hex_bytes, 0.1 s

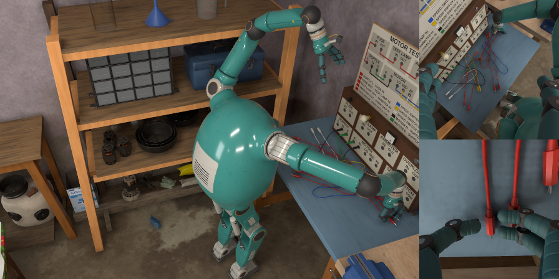R 808 1340 990, 14 98 -15, 90 -6 43, 19, tips 0 -18 129, 12 18 131, -12 18 130. L 484 738 1259, 47 85 -24, -61 11 -79, 126, tips 0 75 145, 12 -74 147, -12 -74 147. Base. Camera 1350, 0 66 75, 100 0 0

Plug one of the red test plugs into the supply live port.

8037DA80F8117FB854D8B800800800800800800800800800800800800800800800000800800800800800800800800800800800800
